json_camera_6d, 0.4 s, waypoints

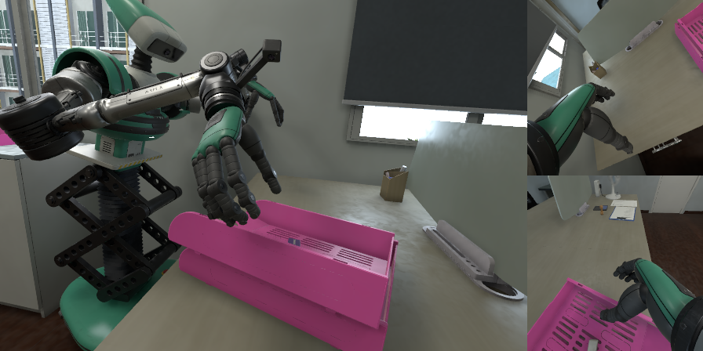R -2 27 332, 50 86 4, -37 26 -89, 76, tips 15 1 124, 21 92 126, 4 94 125, -12 94 122, -28 96 107. L -5 -186 878, -7 97 24, -98 -11 15, 96, tips 15 12 123, 21 -106 124, 4 -106 125, -13 -107 122, -28 -104 102. Camera 287, 7 -97 -24
{"right": {"position": [-0.002, 0.027, 0.332], "rotation": [0.781, -0.432, -0.451, -0.374, 0.256, -0.891], "gripper": 0.076, "thumb": [0.015, 0.001, 0.124], "index": [0.021, 0.092, 0.126], "middle": [0.004, 0.094, 0.125], "ring": [-0.012, 0.094, 0.122], "little": [-0.028, 0.096, 0.107]}, "left": {"position": [-0.005, -0.186, 0.878], "rotation": [-0.173, 0.223, -0.959, -0.982, -0.110, 0.152], "gripper": 0.096, "thumb": [0.015, 0.012, 0.123], "index": [0.021, -0.106, 0.124], "middle": [0.004, -0.106, 0.125], "ring": [-0.013, -0.107, 0.122], "little": [-0.028, -0.104, 0.102]}}

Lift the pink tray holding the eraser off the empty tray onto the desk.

{"right": {"position": [0.004, 0.074, 0.337], "rotation": [0.773, -0.436, -0.461, -0.383, 0.258, -0.887], "gripper": 0.056, "thumb": [0.015, 0.011, 0.124], "index": [0.021, 0.083, 0.126], "middle": [0.004, 0.084, 0.125], "ring": [-0.012, 0.082, 0.122], "little": [-0.027, 0.086, 0.109]}, "left": {"position": [-0.005, -0.186, 0.878], "rotation": [-0.173, 0.223, -0.959, -0.982, -0.110, 0.152], "gripper": 0.096, "thumb": [0.015, 0.012, 0.123], "index": [0.021, -0.106, 0.124], "middle": [0.004, -0.106, 0.125], "ring": [-0.013, -0.107, 0.122], "little": [-0.028, -0.104, 0.102]}}
